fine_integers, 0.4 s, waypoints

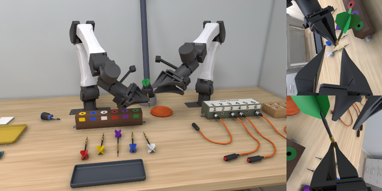R 281 -47 911, 17 80 -58, 53 42 74, 5. L 256 -9 949, 35 -75 -57, -53 34 -78, 38. Camera 1058 -167 1213, -93 13 -34, 14 99 -1
28144,-4737,91139,-8778,-25514,-13874,537,25635,-864,94864,-10488,25343,-14433,3800

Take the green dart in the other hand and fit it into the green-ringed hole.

28107,-4682,91114,-8795,-25519,-13838,0,25560,-1339,94918,-10507,25310,-14482,3800
